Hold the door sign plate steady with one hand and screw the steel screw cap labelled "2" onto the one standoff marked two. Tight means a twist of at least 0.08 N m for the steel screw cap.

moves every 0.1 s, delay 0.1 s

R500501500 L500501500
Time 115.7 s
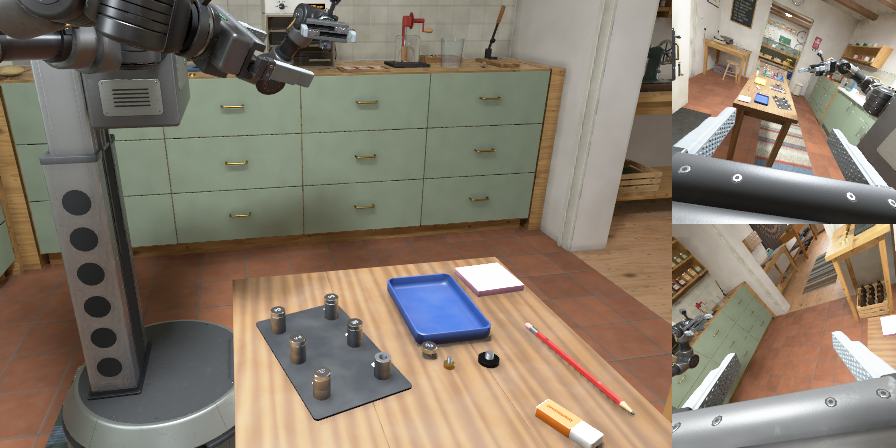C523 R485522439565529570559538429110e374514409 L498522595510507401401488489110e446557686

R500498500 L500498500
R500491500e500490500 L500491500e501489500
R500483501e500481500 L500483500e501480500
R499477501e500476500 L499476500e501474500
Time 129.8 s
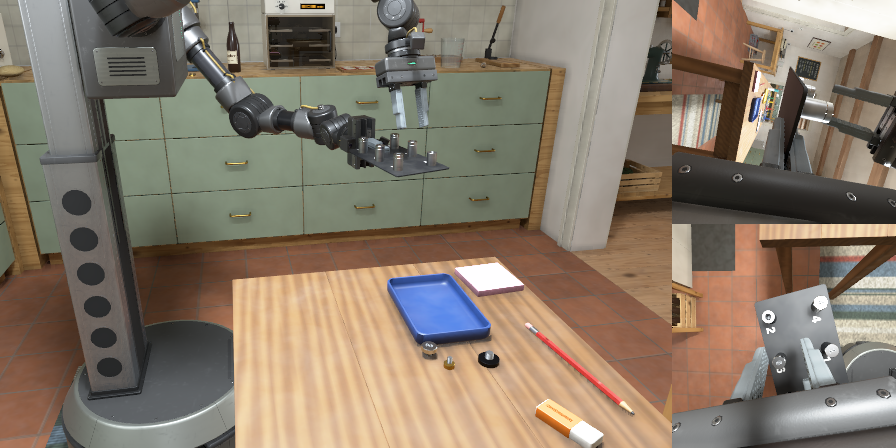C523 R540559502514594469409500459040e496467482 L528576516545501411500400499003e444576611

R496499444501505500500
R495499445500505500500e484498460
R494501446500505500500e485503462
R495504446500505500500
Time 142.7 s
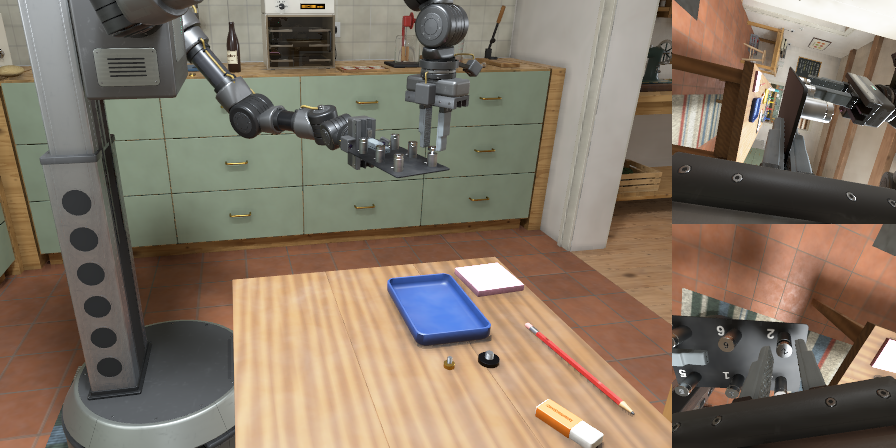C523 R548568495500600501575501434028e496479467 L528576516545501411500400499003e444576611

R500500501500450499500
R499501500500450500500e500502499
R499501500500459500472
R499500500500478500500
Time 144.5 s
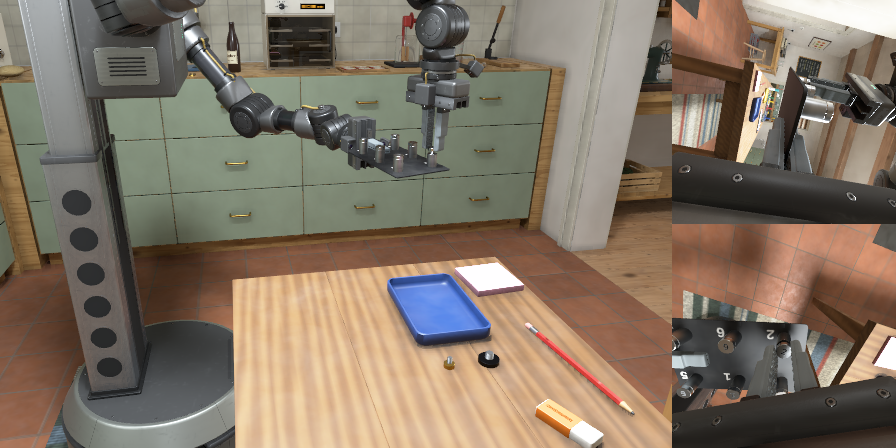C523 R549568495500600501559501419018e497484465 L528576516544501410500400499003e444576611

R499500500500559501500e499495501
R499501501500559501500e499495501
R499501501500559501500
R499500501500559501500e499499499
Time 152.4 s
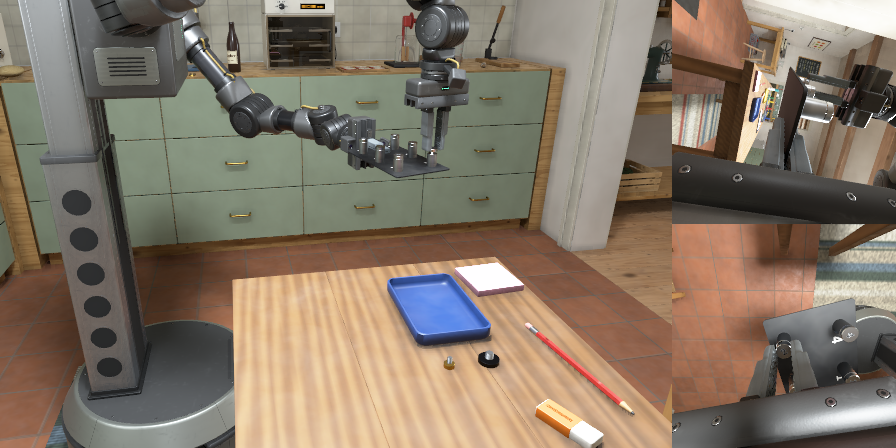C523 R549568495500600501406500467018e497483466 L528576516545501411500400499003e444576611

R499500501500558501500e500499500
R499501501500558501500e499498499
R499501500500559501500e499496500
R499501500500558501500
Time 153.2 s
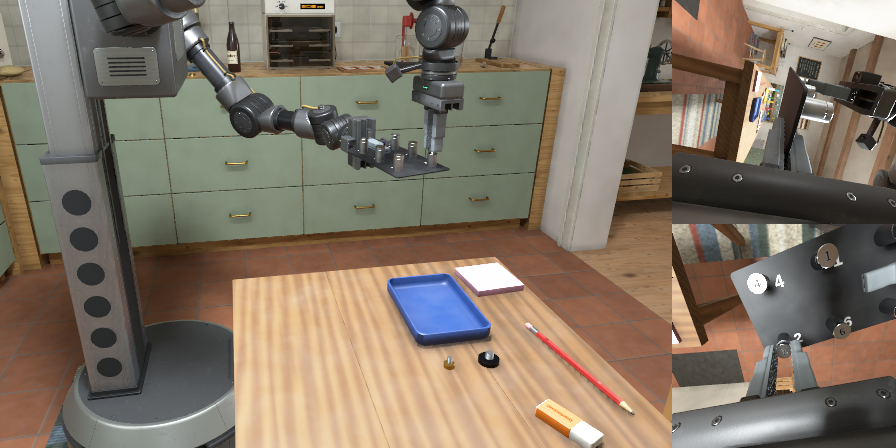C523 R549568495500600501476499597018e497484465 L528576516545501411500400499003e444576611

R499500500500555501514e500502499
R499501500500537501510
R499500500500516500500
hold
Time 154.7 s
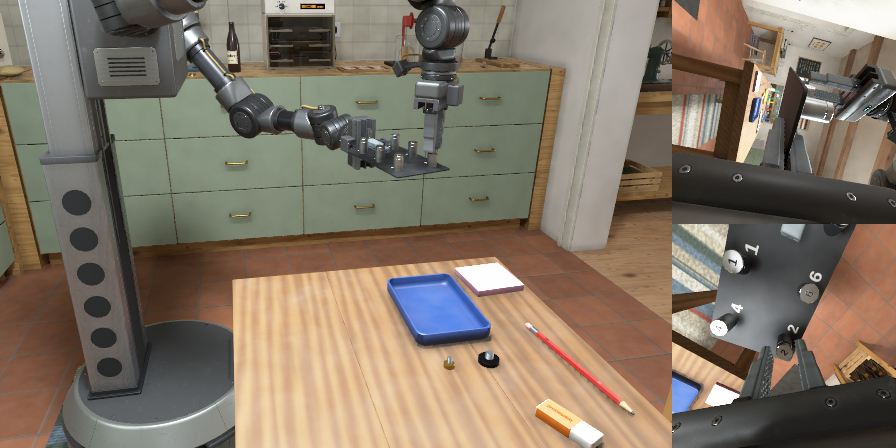C523 R548568495500600501547499588028e497486465 L528576516545501411500400499003e444576611

R499500500500442499500e498488502
R499501501500441499500
R499501501500441499500
R500500501500441499500e499487506
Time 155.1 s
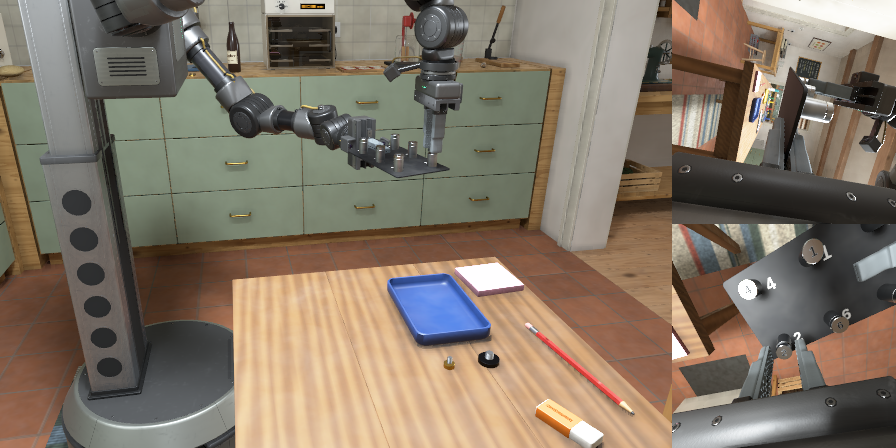C523 R548568495500600501469499595028e496482466 L528576516545501411500400499003e444576611

R500500500500442500500e499490505
R499500500500442499500
R499501500500442499500e500499500
R499500501500441499500e500500500
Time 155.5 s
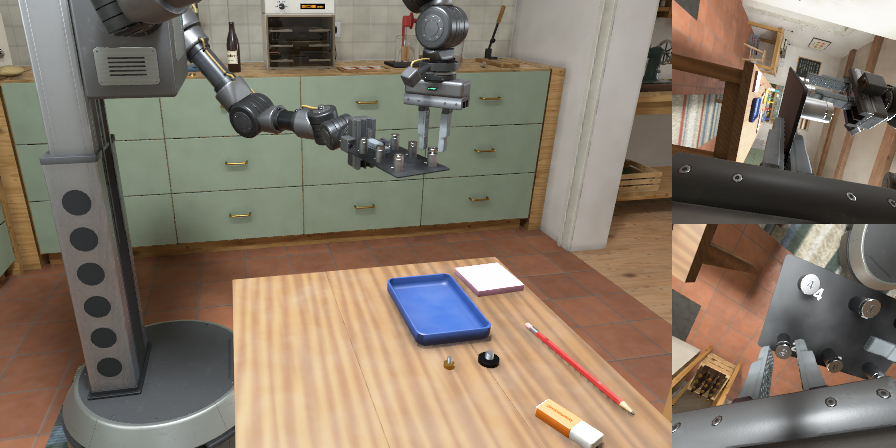C523 R548568495500600501409499542028e496479467 L528576516545501411500400499003e444576611

R500500500500441499500
R499501500500441499500e500499500
R499500501500441499500
R499500501500442499500e500501499
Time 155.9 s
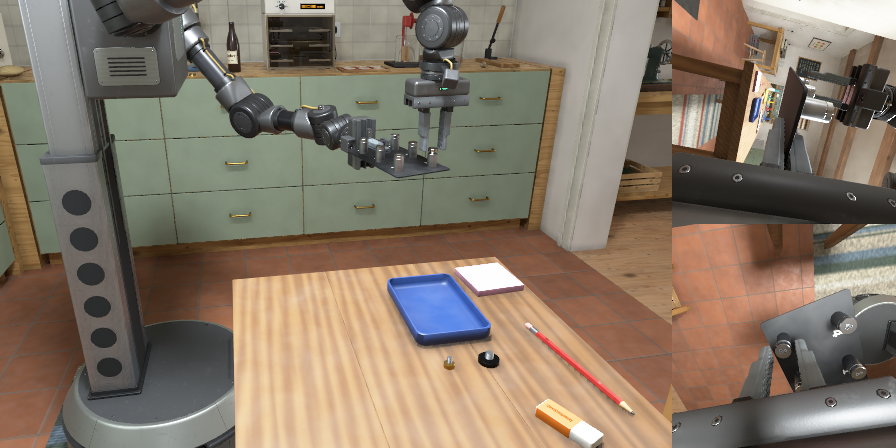C523 R548568495500600501408500461028e496479467 L528576516545501411500400499003e444576611

R500500500500441499500
R499501500500442499500e500499500
R499500500500442499500e500500499
R499500501500440499500
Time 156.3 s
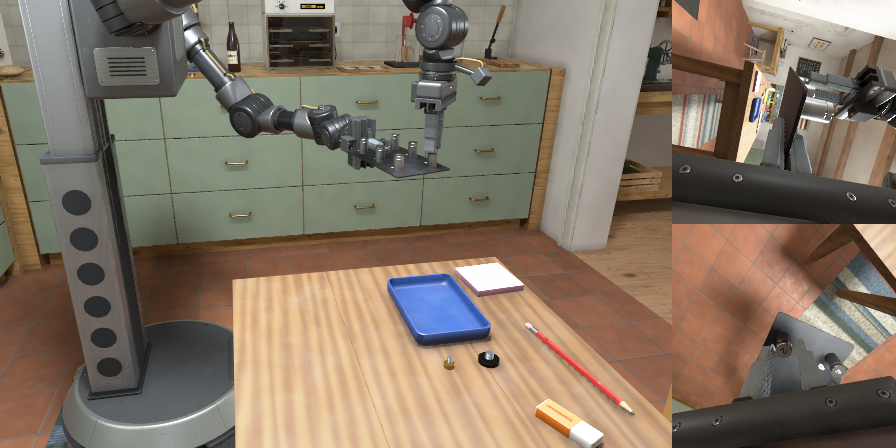C523 R548568495500600501467501406028e496479467 L528576516545501411500400499003e444576611

R500501500500441499500e500500500
R499501500500442499500e500501499
R499501500500442499500
R499500500500442499500e500499500
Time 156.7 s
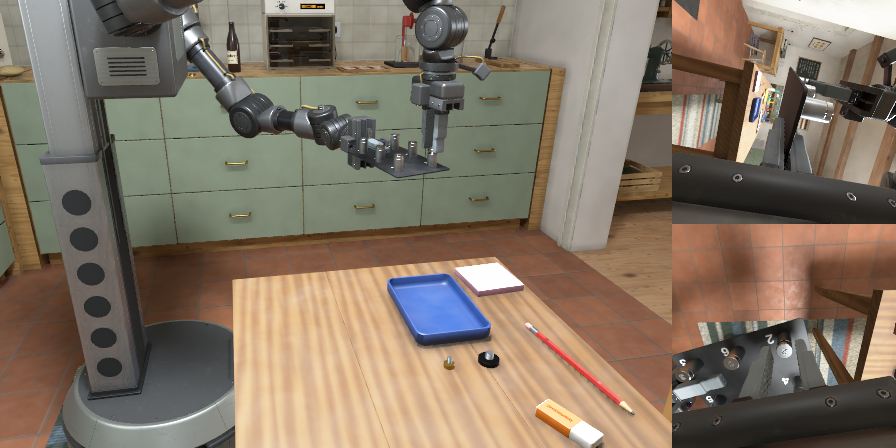C523 R548568495500600501547501412028e496480467 L528576516545501411500400499003e444576611

R499500501500441499500
R500500500500440499500e500499500
R499500500500440500500
R499500500500446500472e500500500
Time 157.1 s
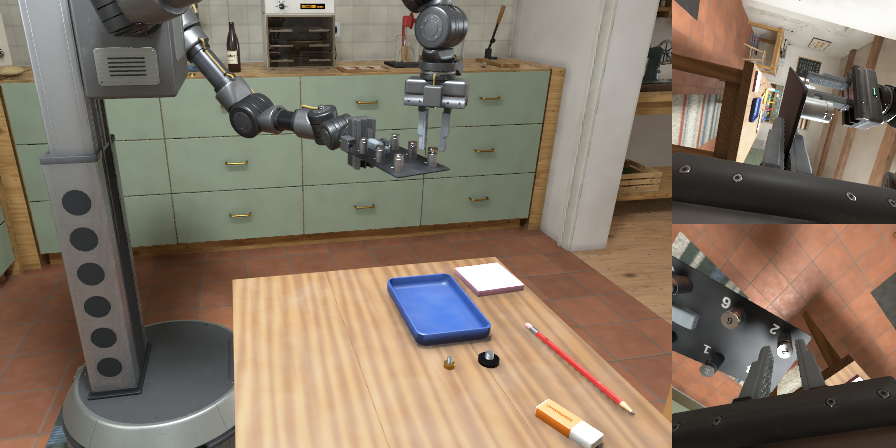C523 R548568495500600501597500476028e496479467 L528576516545501411500400499003e444576611

R499500501500464499500
R500501501500484500500
R499501500500496500500
hold
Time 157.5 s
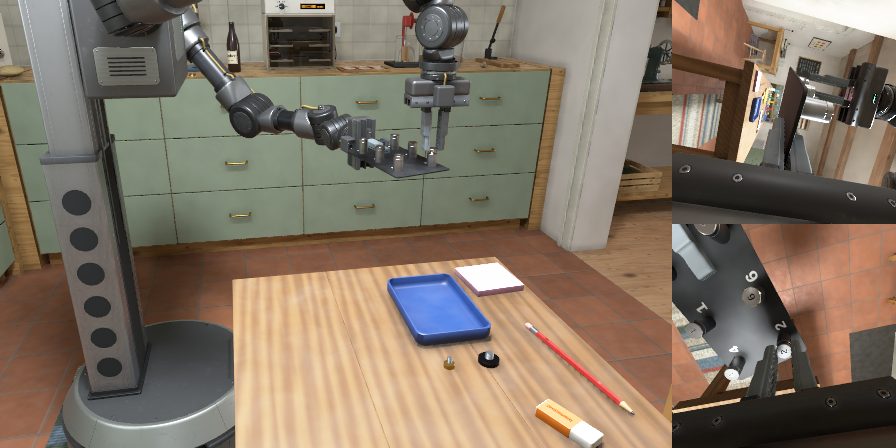C523 R549568495500600501598500520018e496479467 L528576516545501411500400499003e444576611

hold
hold
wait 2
R499501501500523500500
R499501501500546501500
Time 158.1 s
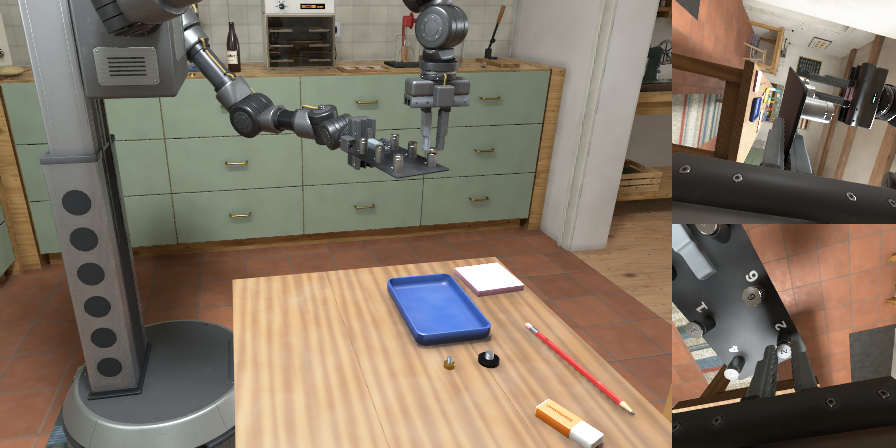C523 R548568495500600501598500519018e496479467 L528576516544501410500400499003e444576611

R499501500500558501500
R499501500500559501500
R499501500500559501500e500504498
R499501501500558501500
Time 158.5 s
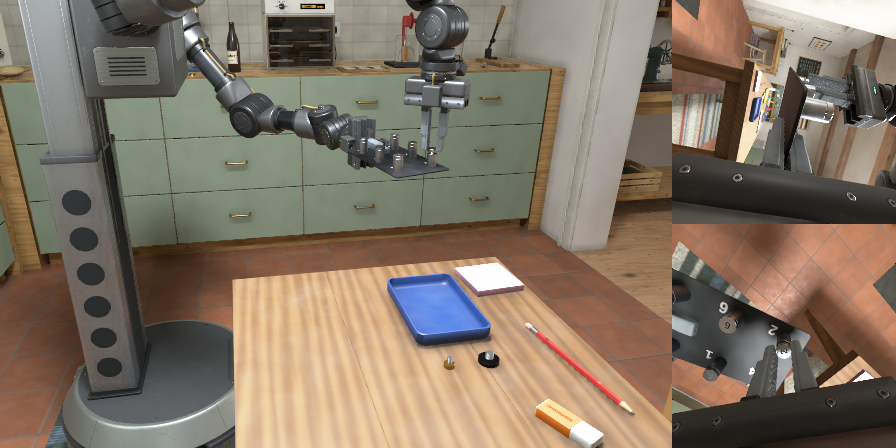C523 R548568495500600501586501450018e497483466 L528576516544501410500400499003e444576612

R499500501500558500500e499497499
R499500501500559500500e499495500
R499500500500559501500e499495501
R499501501500558501500
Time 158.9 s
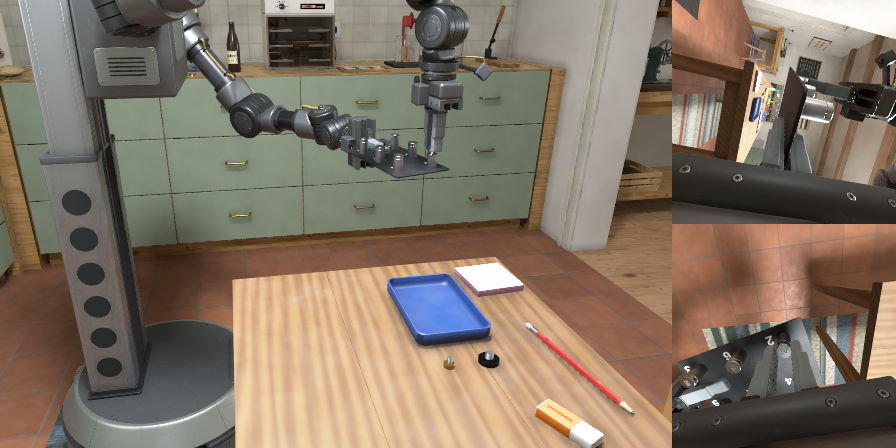C523 R549568495500600501521501402018e496483465 L528576516544501410500400499003e444576612

R499501501500559501500e500500500
R499501501500559501500e499496500
R498501500500559501500e500496501
R498500501500559501500e500498501
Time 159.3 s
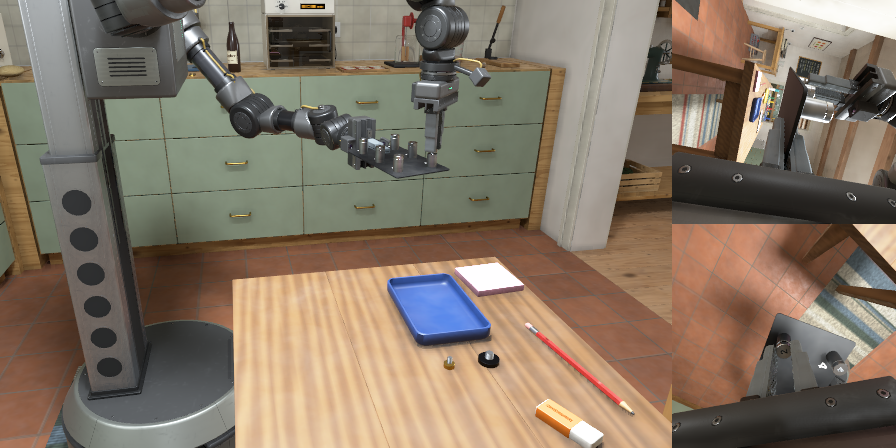C523 R549569495500600501442501418017e497484465 L528576516545501410500400499003e444576612

R499501501500558501500e500499501
R499501501500559501500e500497502
R499501501500558501500
R499500501500559501500e500498501
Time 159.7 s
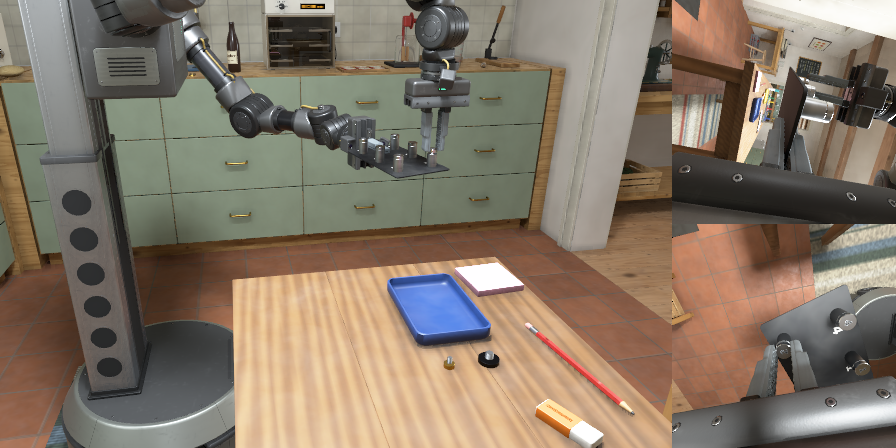C523 R548569495500600501401500487017e497483466 L528576516545501411500400499003e444576612

R499501501500558501500
R499501501500559500500e499497499
R499501500500560501500e499498499
R499500500500559501500e499496500
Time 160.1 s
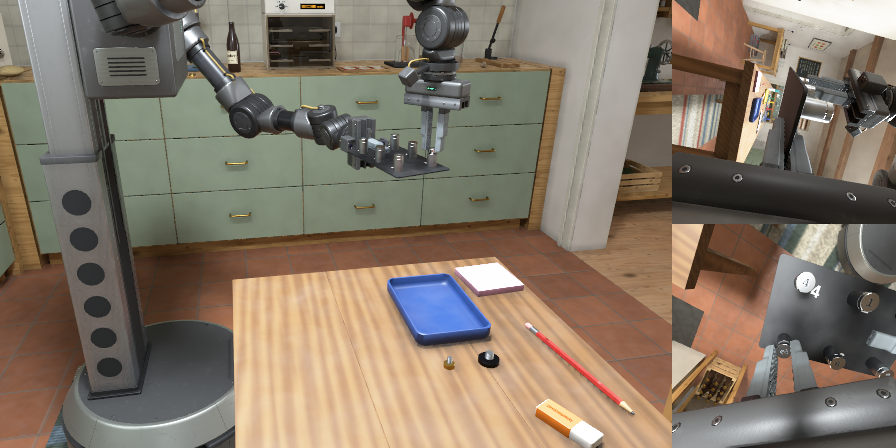C523 R548569495500600501424499565017e497484466 L528577516545501411500400499003e444576612

R499501501500558501500
R499501501500559500500e499499498
R499501500500558501500
R499500500500555501514
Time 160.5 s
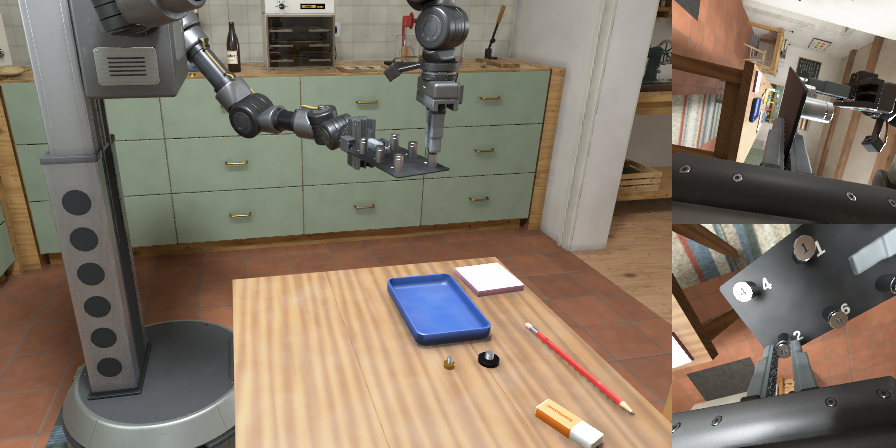C523 R548569495500600501497499600018e497484466 L528576516545501411500400499003e444576611

R499501501500536500511
R499501500500516500500
R499501500500504500500
hold
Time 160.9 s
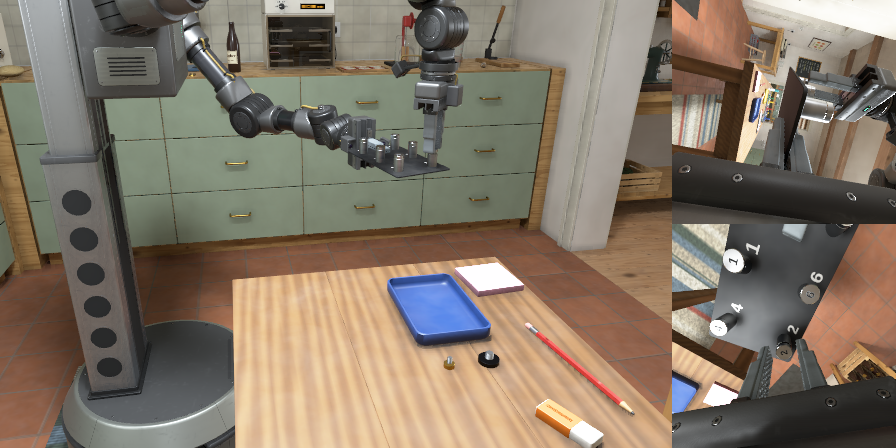C523 R548569495500600501548499588028e497486465 L528576516545501411500400499003e444576611

hold
hold
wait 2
R499500500500477500500e499492502
R499500500500454499500
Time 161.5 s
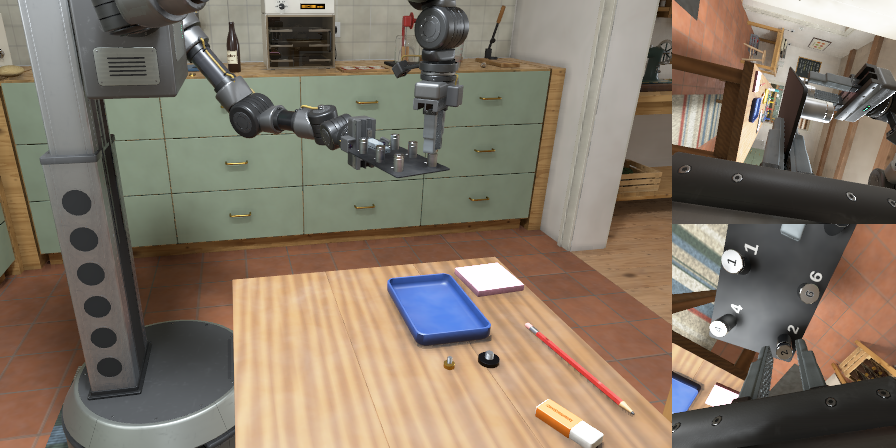C523 R548569495500600501549499587029e497487465 L528576516545501411500400499003e444576611

R499500501500442499500e498485504
R499500501500442499500
R499500501500442499500
R500500500500442500500
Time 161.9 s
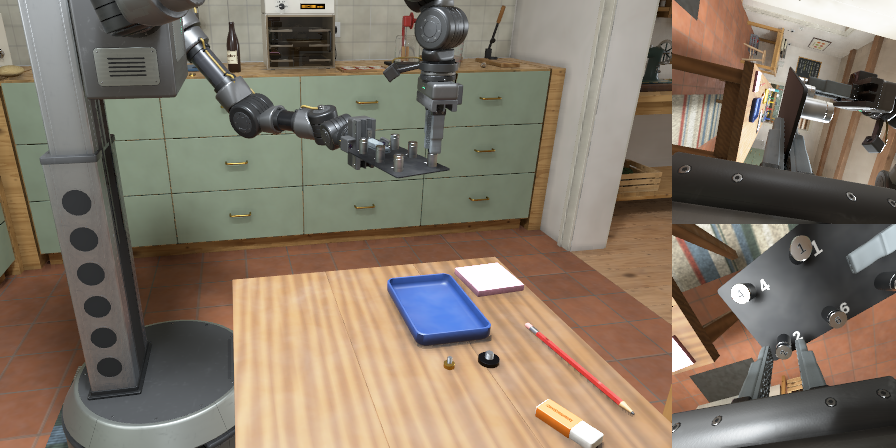C523 R548569495500600501479499598029e496482466 L528576516545501411500400499003e444576611

R500500500500441499500
R499500500500442499500e499496500
R499501500500442499500
R499501500500441499500e500499500
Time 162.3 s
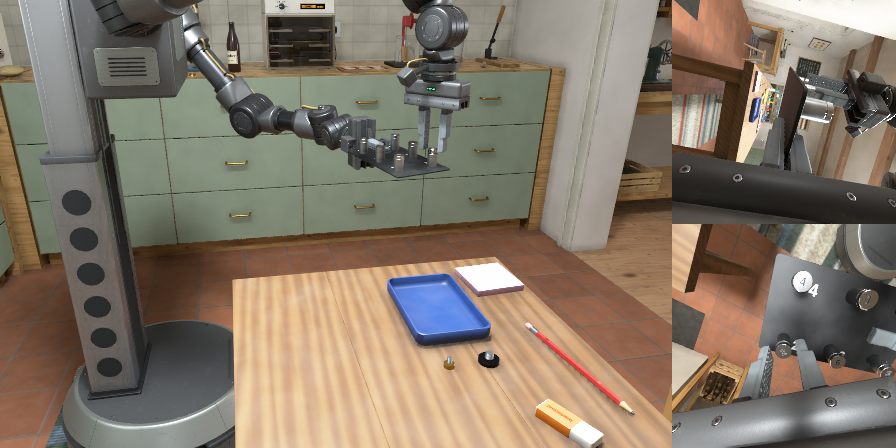C523 R548569495500600501414499551029e496479467 L528576516545501411500400499003e444576611

R499500500500441499500
R499500501500442499500e500500500
R500500501500441499500
R500501500500441499500e500500500
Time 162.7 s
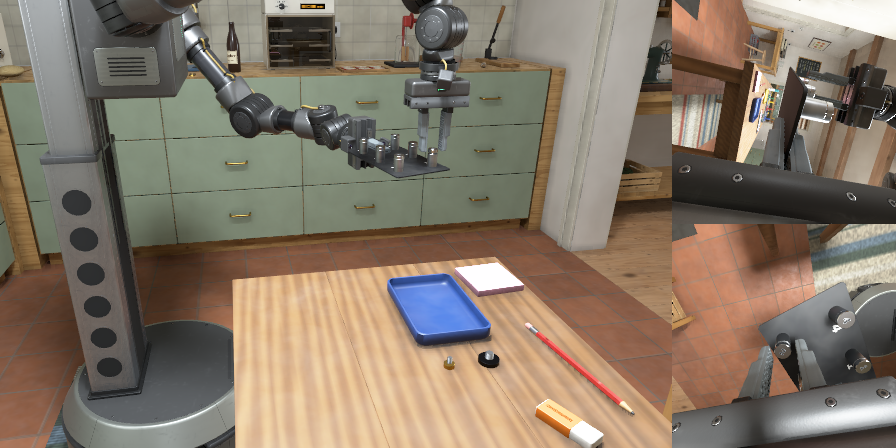C523 R548569495500600501404500471029e496479467 L528576516545501411500400499003e444576611

R500500500500441499500e500500499
R499501500500441499500
R499501500500442499500e500499500
R499500501500441499500
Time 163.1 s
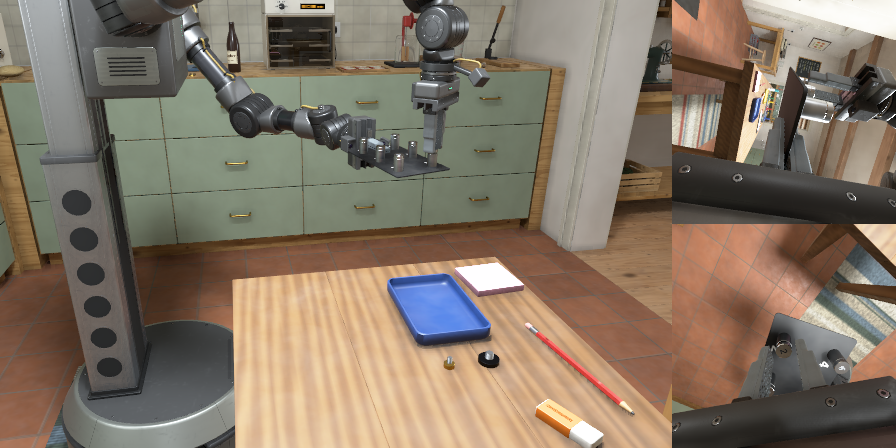C523 R549569495500600501457501410029e496479467 L528576516545501411500400499003e444576611

R499500501500441499500e500501499
R499500501500441499500
R499501500500441499500e499499499
R499500500500441499500e500500499
